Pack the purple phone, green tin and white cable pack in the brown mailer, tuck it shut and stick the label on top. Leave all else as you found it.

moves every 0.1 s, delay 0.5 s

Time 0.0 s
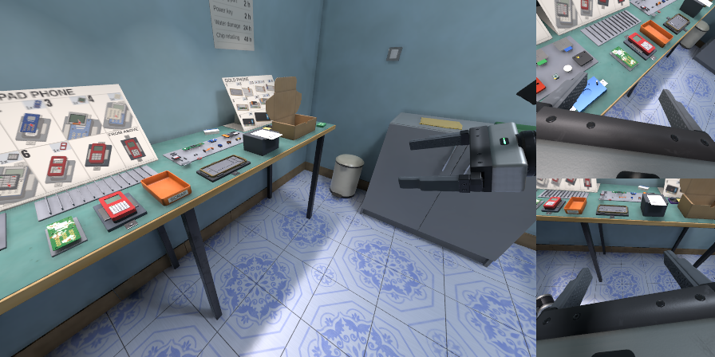C530 R566540332433540562557474578110e606580261 L382538273509555583599500489110e427470263 E499531

hold
R500498500 L500498500
R500494500e500494500 L500494500e500494500
R500488500e500488499 L500488500e499487500
R500483500e499482499 L500483500e499482500
R500479500e500479501 L500479500e501479500
R500474500e502475503 L500474500e503478500
R500474500e502475502 L500474500e503478500
R500478500e501478500 L500478500e501479500
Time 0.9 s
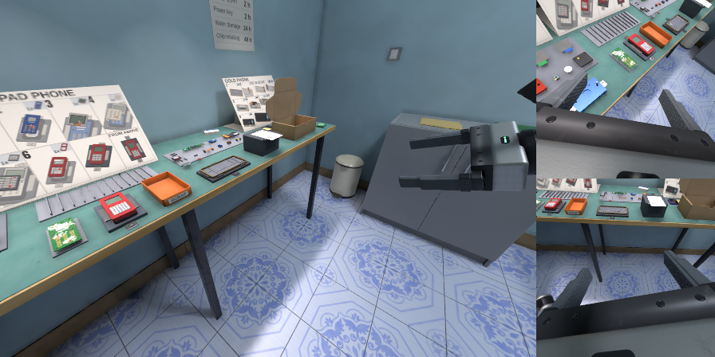C530 R566540332433540562557474578110e606581262 L382537273509555583599500489110e428471263 E499531

R500480500e500480500 L500480500e500480500
R500481500e499481500 L500481500e499480500
R500480500e499480500 L500480500e499480500
R500479500e500480500 L500480500e500479500
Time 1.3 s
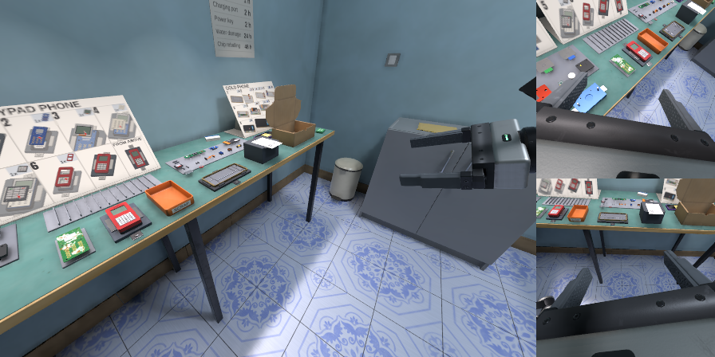C530 R566539332433540562557474578110e607581262 L382536273508555583599500489110e428471263 E499531

R500479500e500479500 L500479500e500479500
R500480500e500479500 L500479500e500479500
R500480500e500480499 L500480500e499480500
R500479500e500479500 L500480500e500480500
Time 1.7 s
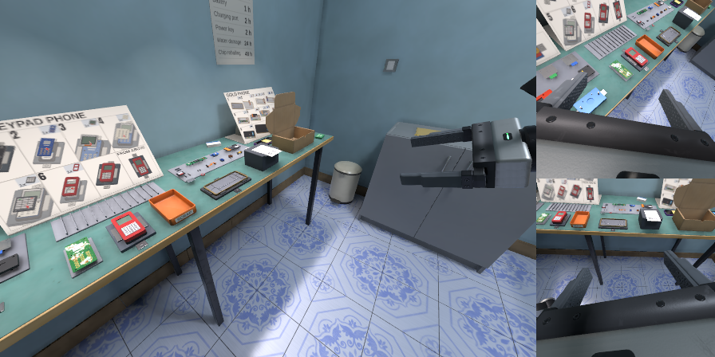C530 R566539332433540562557474578110e607580262 L382536273509555583599500489110e429471263 E499531

R500479500e500479500 L500480500e500480500
R500480500e500480500 L500480500e500480500
R500481500e500481500 L500480500e500480500
R500482500e499481499 L500481500e499480500
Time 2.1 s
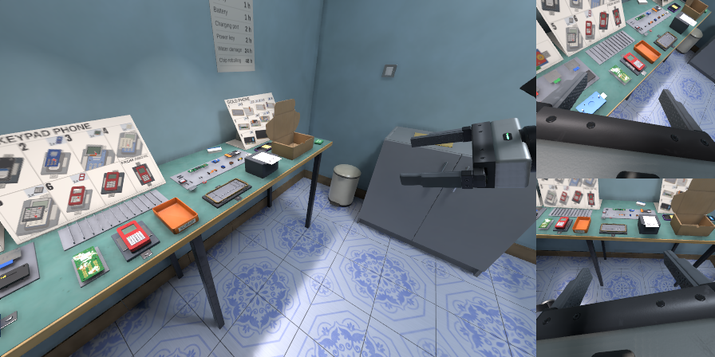C530 R566539332433540562557474578110e607580262 L382536273509555583599500489110e428471263 E499531

R500484500e498483497 L500485500e497480500
R500489500e498488497 L500490500e496485500
Le498493500
hold
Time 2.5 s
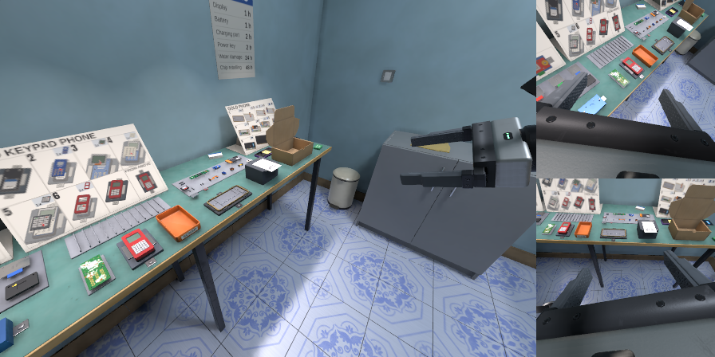C530 R566538332433540562557474578110e607580262 L382536273509555583599500490110e428471263 E499531

hold
hold
hold
hold
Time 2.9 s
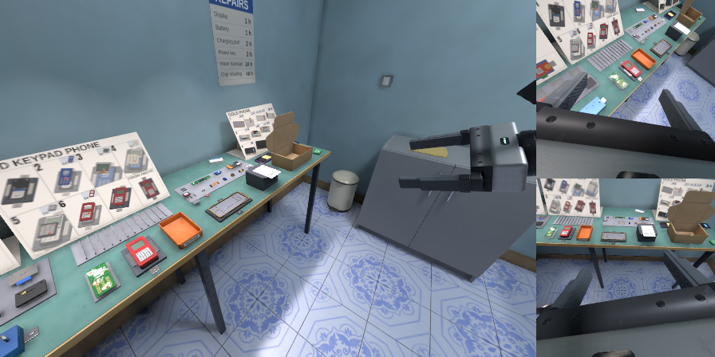C530 R566540332433540562557473578110e606581261 L382538273509555583599500490110e427470263 E499531

B503500496
B508500488
B515500479
B521499471
L500500502 B527499464
R501500500 B532499456
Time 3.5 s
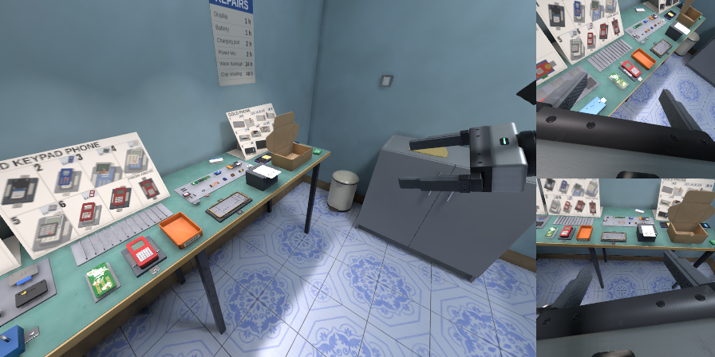C530 R566540332433540562557474578110e606580261 L382538273509555583599500490110e427470263 E499531

L501500501 B537499449
L501500501 B541498443
B546497437
R501501500 B550497432
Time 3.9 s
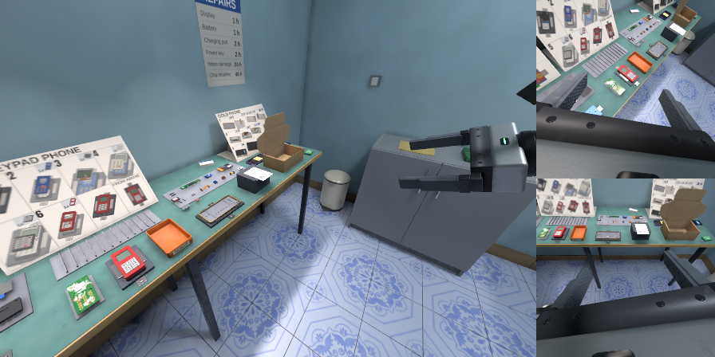C530 R567540332433540562557473578110e606581261 L382538273509555583599500489110e427470263 E499531

B553496427
L500500501 B555496424
B557496421
B558496419
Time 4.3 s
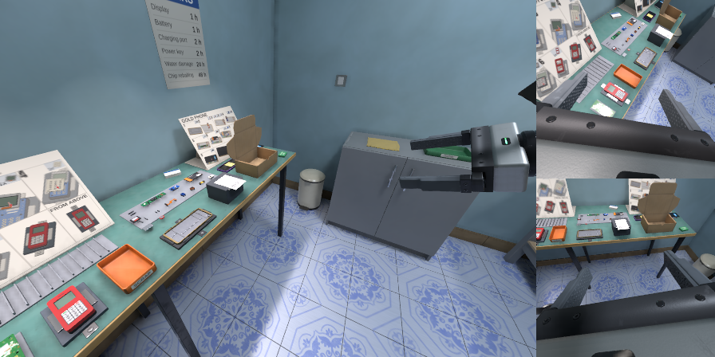C530 R567540332433540562557473578110e607580261 L382538273509555583599500489110e428470263 E499531

B559495417
R501500500 B559495417
B559495418
B558496420
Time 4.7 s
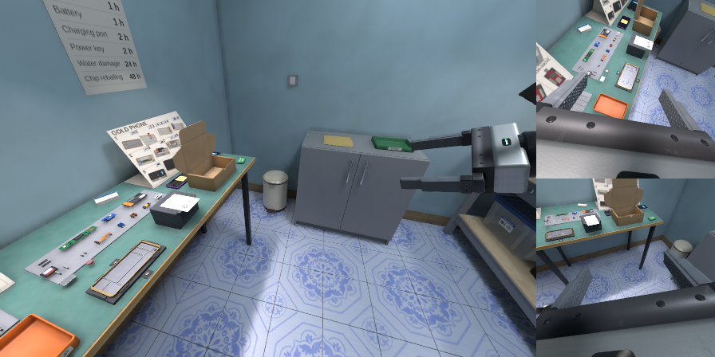C530 R567540332433540562557473578110e606581261 L382538273509555583599500489110e428470264 E499531

B556496422
B553496425
B551497430
B548497435
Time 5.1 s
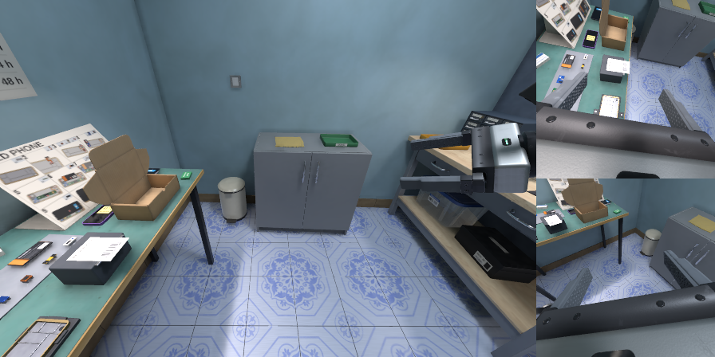C530 R567540332433540562557474578110e606581261 L382538273509555583599500489110e428470263 E499531

B544498440
R500500500 B539498445
B534498452
B528499460
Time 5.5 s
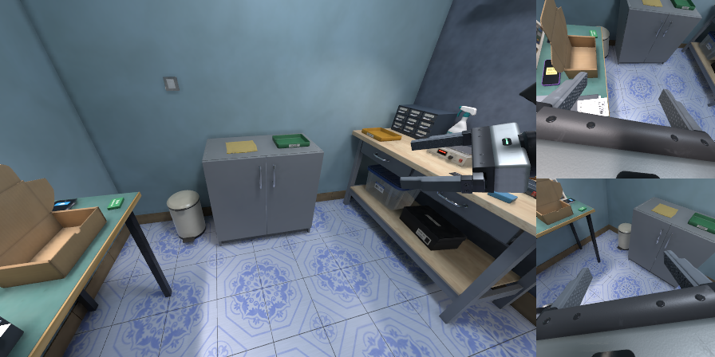C530 R567540332433540562557474578110e607581261 L382538273509555583599500489110e428470263 E499531

L500500498 B523500468
R499499499 B517500476
R499499500 B512500484
R499500500 L500499499 B506500492
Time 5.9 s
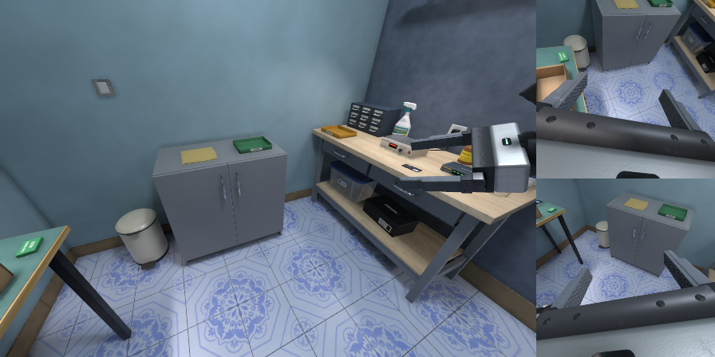C530 R567540332433540562557474578110e606581261 L382538273509555583599500489110e428470263 E499531

B503500500
B503500507
B507500514
R500500501 B511500520
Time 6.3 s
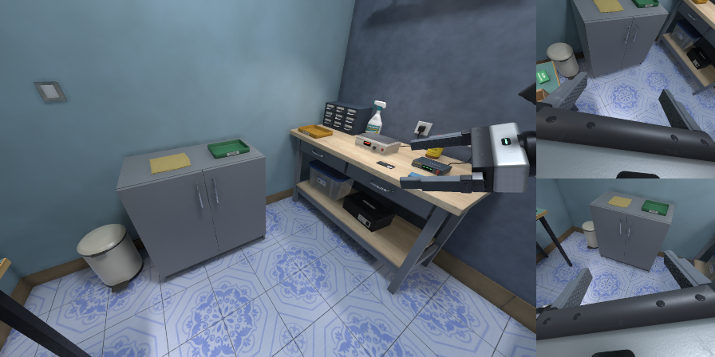C530 R567540332433540562557474578110e606581261 L382538273509555583599500490110e428470263 E499531

B515500526
R499500501 L499500499 B519500532
B522501539
B525501545
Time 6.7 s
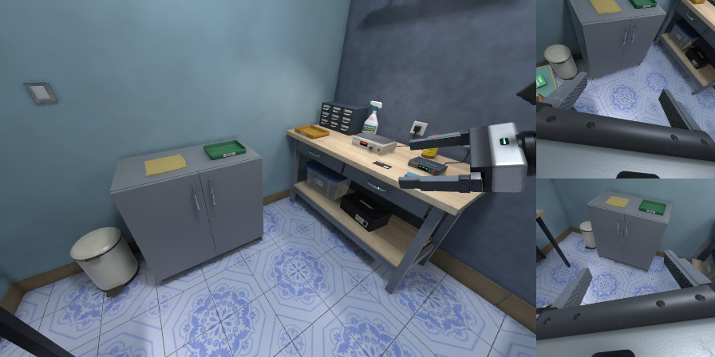C530 R566540332433540562557473578110e606581262 L382538273509555583599500490110e427470263 E499531

B527501550
B530502554
B533502559
R499500501 B536502564
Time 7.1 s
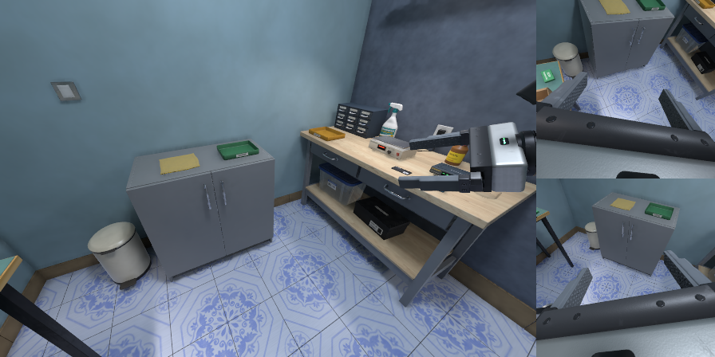C530 R566540332433540562557474578110e606580262 L382538273509555583599500490110e427470263 E499531

L500501500 B538502569
B539503572
B541503575
L499500500 B543503578
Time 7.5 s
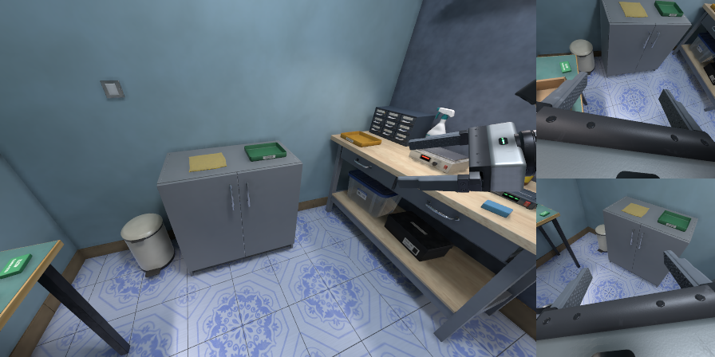C530 R566540332433540562557474578110e606580262 L382538272509555583599500490110e427470263 E499531

B544503580
R499500500 B545503582
B546504584
B547504585
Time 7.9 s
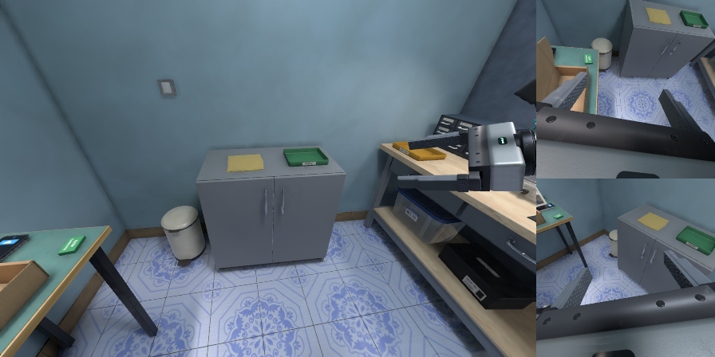C530 R566540332433540562557474578110e606580262 L382538272509555583599500490110e427470263 E499531

B547504585
R500500500 B547503584
B546503584
B545504583
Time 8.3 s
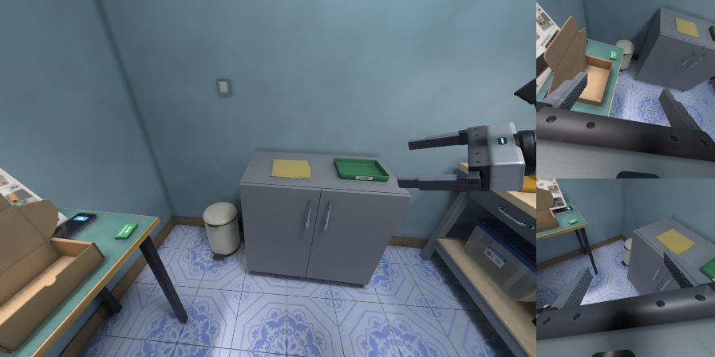C530 R566540332433540562557474578110e606580262 L382538272509555583599500490110e427470263 E499531

B545504581
B544503579
B542503577
B540503574
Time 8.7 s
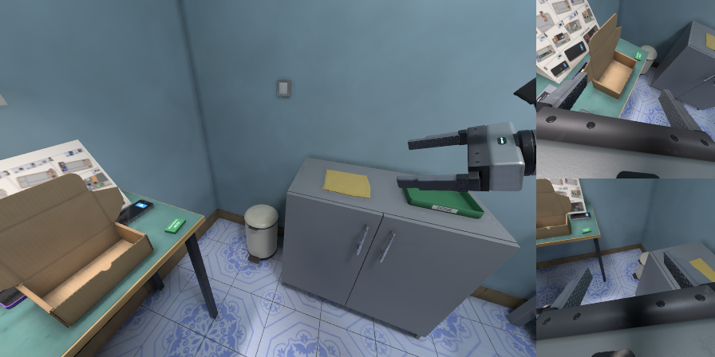C530 R566540332433540562557474578110e606580262 L382538272509555583599500490110e427470263 E499531

B538502570
B536502566
B534502562
B532502557
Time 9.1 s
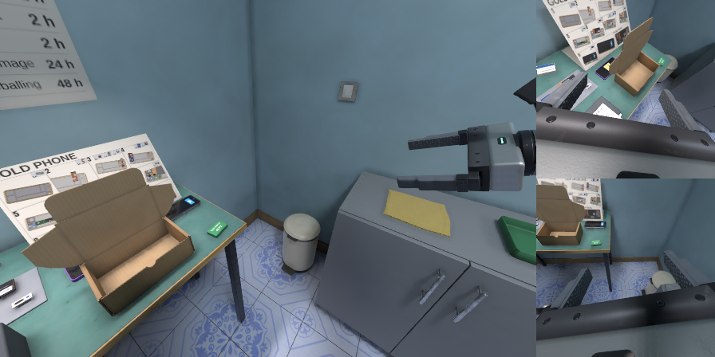C530 R566540332433540562557474578110e606580261 L382538272509555583599500489110e427470263 E499531

B529501552
R501500499 B526501547
L501500500 B523501542
B520501536
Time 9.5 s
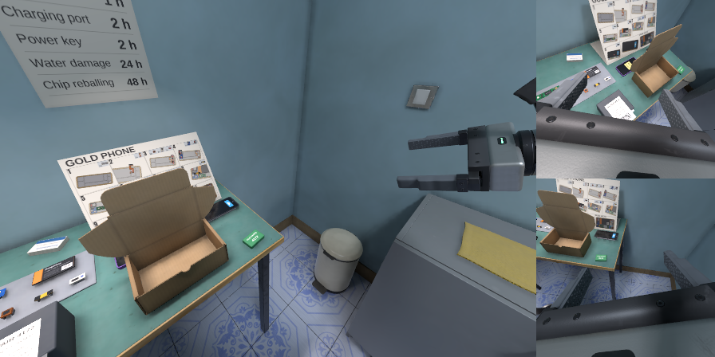C530 R566540332433540562557474578110e606580262 L382538272509555583599500489110e427470263 E499531

B516500529
B513500523
R501499499 B509500517
R501499499 L500500501 B506500511
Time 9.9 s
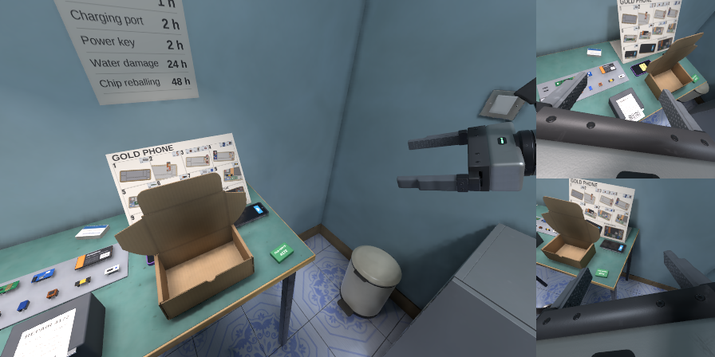C530 R566540332433540562557474578110e606580261 L382538272509555583599500489110e427470263 E499531

hold
hold
hold
R500500500
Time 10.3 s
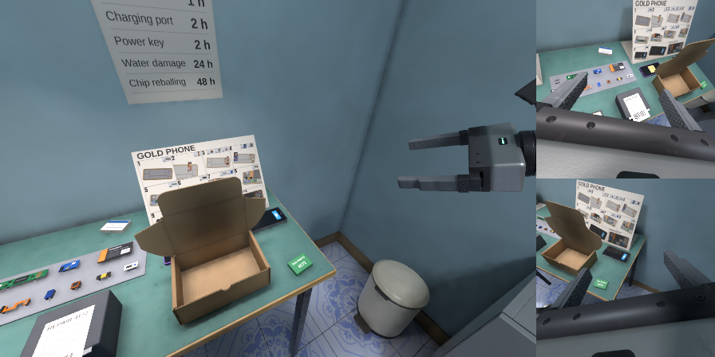C530 R566540332433540562557474578110e606580261 L382538272509555583599500489110e427470263 E499531

hold
hold
hold
E509505
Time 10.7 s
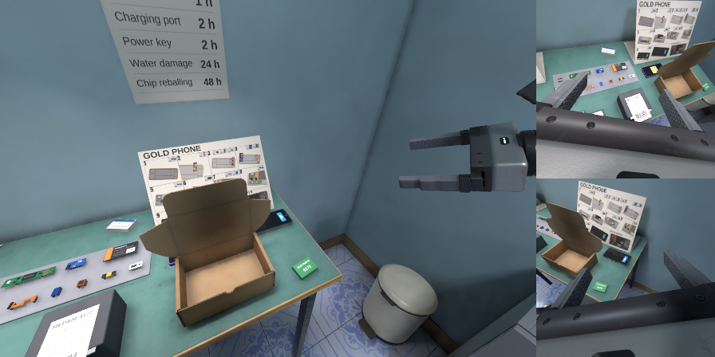C530 R566540332433540562557474578110e606580261 L382538273509555583599500489110e427470263 E499531

E532518
E563535
E589549
E597554
E582546
E552529
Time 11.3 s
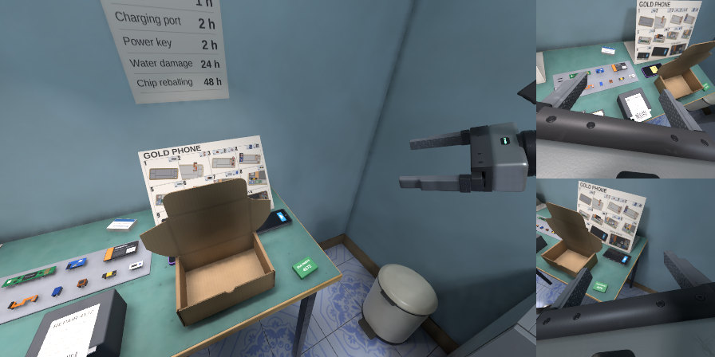C531 R567540332433540563557474578110e607580261 L382538274509555583599500489110e428470264 E500532

hold
hold
hold
hold
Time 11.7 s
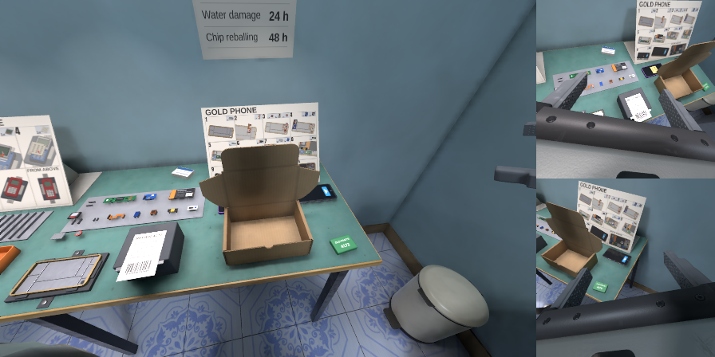C541 R596537307457540581579474556110e611577227 L402534310535555576591500458110e442466286 E518542

hold
hold
R495512503497502501500 L509507508499503501500
R488526507495504501494 L518515517499507501500
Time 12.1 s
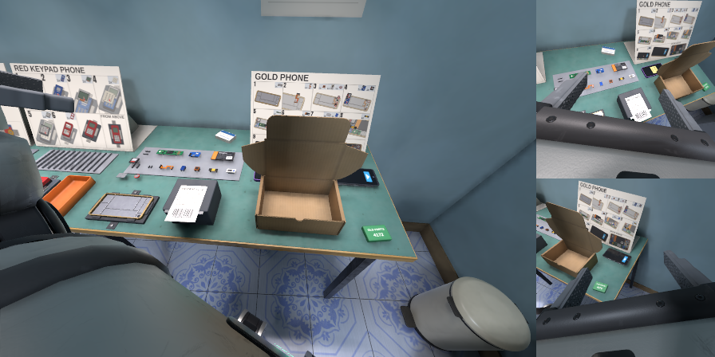C546 R608535289472540587587474541110e609575208 L418532327548555568582500443110e453464296 E528547

R483539511492506502500 L527523525499510502500
R480546512491508502496e484518493 L531527529498511502497
R479549512490508502500e482519494 L534529530498511503500
R478549512490508502496e482517495 L534531529498512503500
R478549512490508503500e483515497 L533532528499512502500
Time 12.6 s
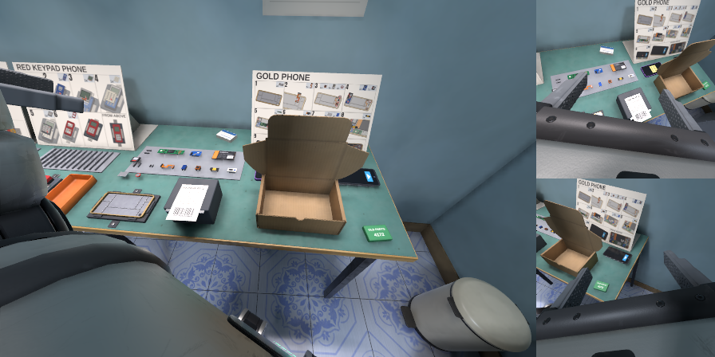C546 R607538290473542587589475539110e608576207 L421534329550556566580501440110e454465298 E528548

R478549512490508503496e483515499 L533533527499511502500
R478549511489508502500e482514502 L534533527499511503500
R478549511489508502500e480514504 L534533527499512503496
R478549511490508502500e479514506 L533533526498512502500
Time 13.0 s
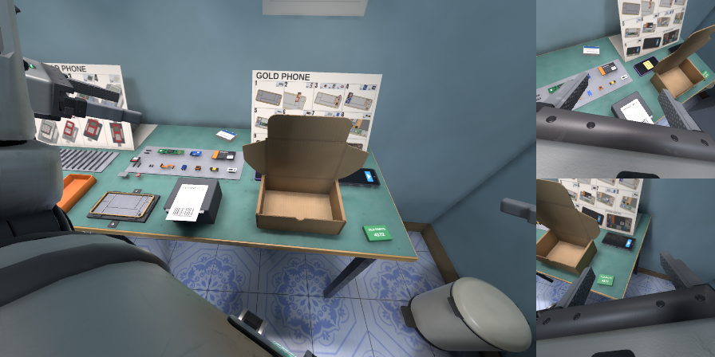C546 R598558295481553583593483532096e601583204 L435546341558560556569501427107e460470304 E528548

R478549511490508502500 L533534525498511502500
R478548511490508503500 L535534524499511503500
R479546511490508503500 L536534523499512503500
R483538509492507502500 L537533521499512502500
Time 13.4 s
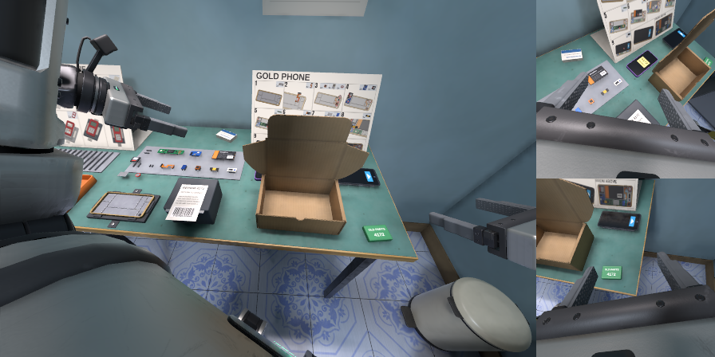C546 R588580300489565575597491522092e593590204 L449561353564563544555502416106e465478312 E528548

R487527506494505501500 L537533518500512502497e525536511
R493515503 L539533515500512503500e536546507
L541534511499513503500e540551501
L543533505499513503500e536549496
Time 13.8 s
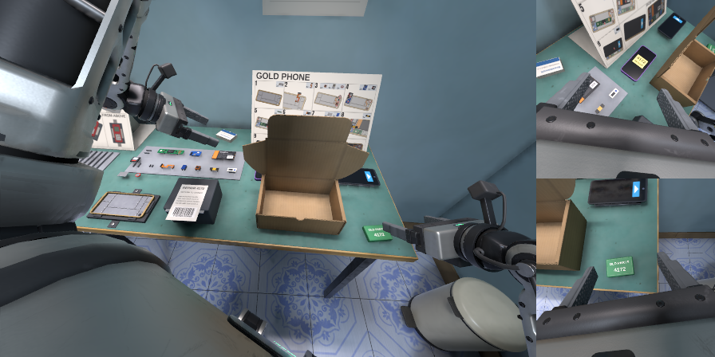C546 R579601306494575565599498511092e584596207 L465575364569566530539501408103e471488320 E528548

L543533500500513503500e528538493
L543533496500512502500
L541531493499511502500
L533525492500510502500
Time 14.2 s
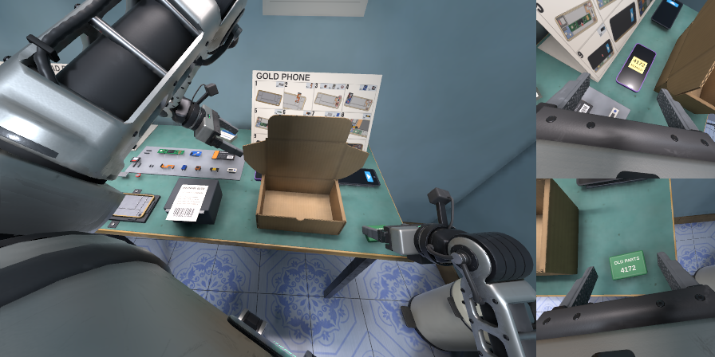C546 R574611308497580560600500505092e578598210 L481590371571569516521501402103e482504324 E528548

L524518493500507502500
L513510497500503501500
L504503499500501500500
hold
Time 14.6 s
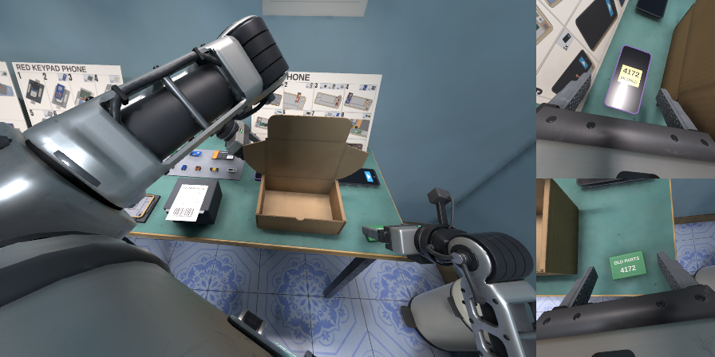C546 R574611308497580560600500505092e578598210 L500605370570572501502500400100e494521322 E528548

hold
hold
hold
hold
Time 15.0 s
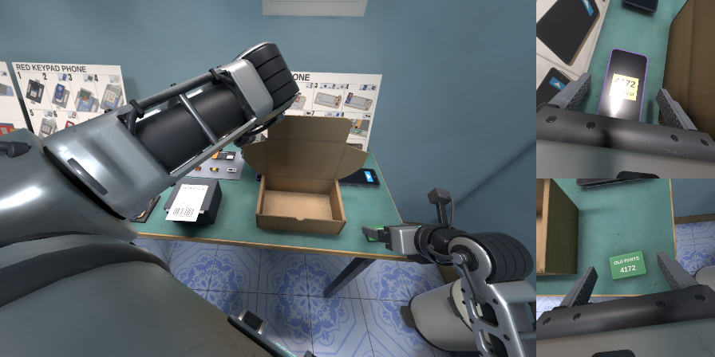C546 R574611308497580560600500505092e578598210 L509611367568573495493500400100e498527319 E528548

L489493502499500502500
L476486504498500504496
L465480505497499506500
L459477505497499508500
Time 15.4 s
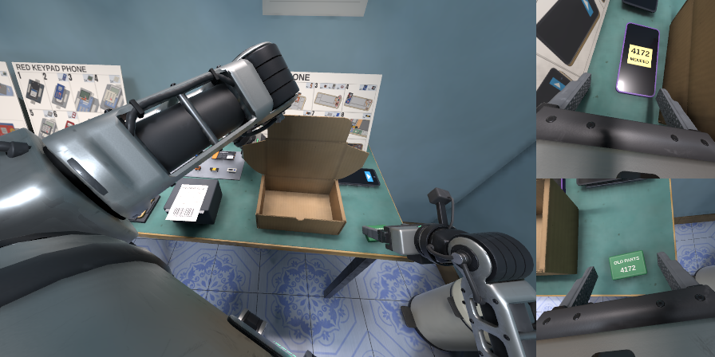C546 R574611308497580560600500505092e578598210 L509611367568573495492500400100e498527320 E528548

L456473504496499510500
L455472501495499511500
L456472496494499513500
L457472491494499515497
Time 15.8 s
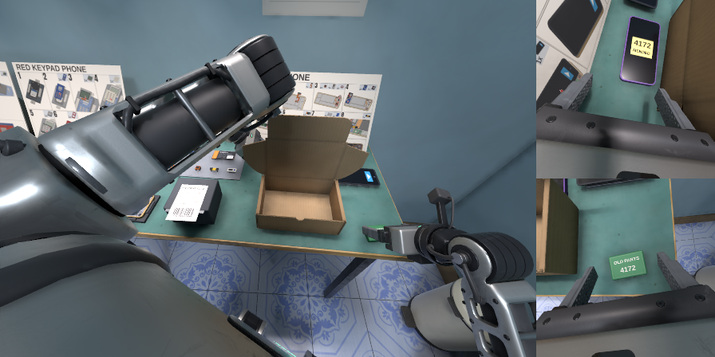C546 R574611308497580560600500505092e578598210 L502607369565576494493498400096e497525320 E528548

L459472487494499516500
L461473485493499516500
L462473485492498516500
L463473485493498517500
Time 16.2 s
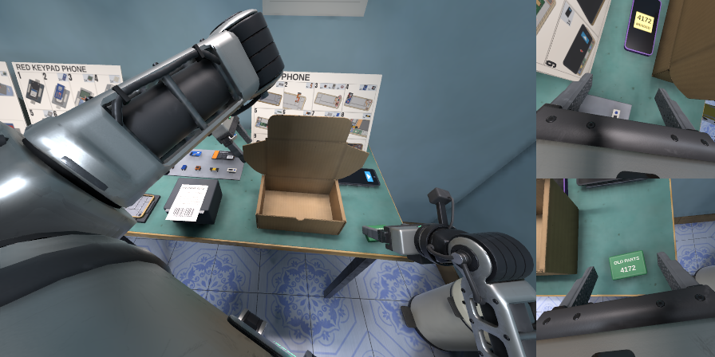C546 R574611308497580560600500505092e578598210 L483595370553584490496491401096e493520322 E528548

L463473484493499517500
L463473484493499516500
L463472485492499516500
L462472485492499517500
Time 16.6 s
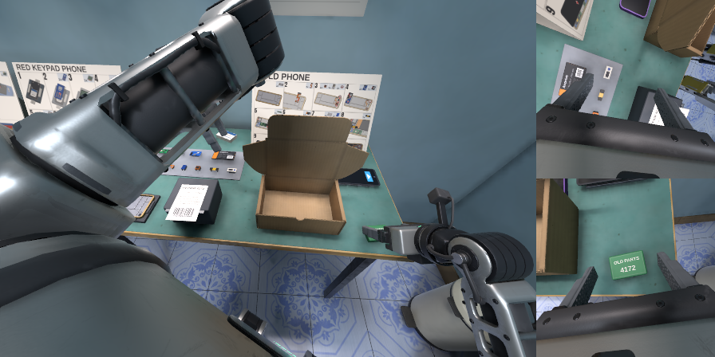C546 R574611308497580560600500505092e578598210 L465583365532593482501481402093e493515321 E528548

L462472484493498517500
L463472484493498516500
L463471484493499516500
L463472485493499516500
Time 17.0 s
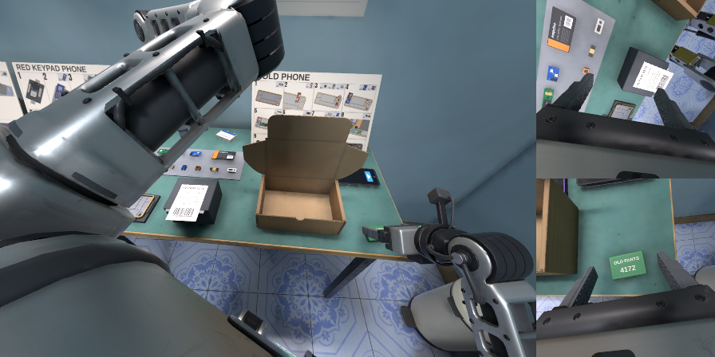C546 R574611308497580560600500505092e578598210 L448571358509596473509473404093e493512320 E528548

L470476488494499513500
L479482491496499510500
L488491495
L496498498499500502500
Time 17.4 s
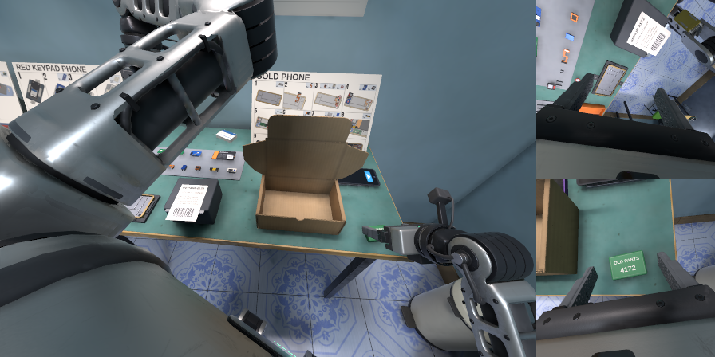C546 R574611308497580560600500505092e578598210 L432559351486592463519466408093e492512321 E528548

hold
L501500501
hold
L498499500500499500500
